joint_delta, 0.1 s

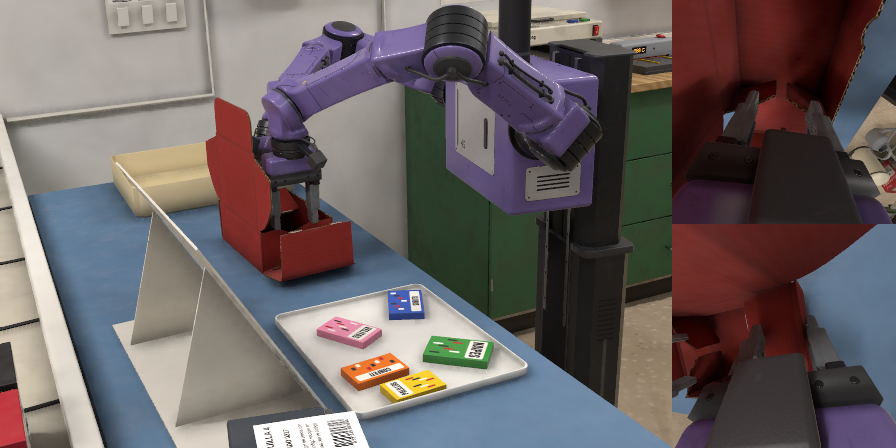R joints 114 43 67 109 -78 -60 75, 562 -88 960, 44 29 -85, 22 -95 -21, 53. L joints 133 19 46 95 -25 -75 -9, 505 79 966, 1 -5 -100, -99 -17 0, 61. Torso joints 698. Base. Camera 749 1532 1481, -20 -92 -34, -97 23 -5

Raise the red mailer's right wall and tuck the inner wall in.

R518434457494450447563499 L493498497502491511499501 T499 B500500500
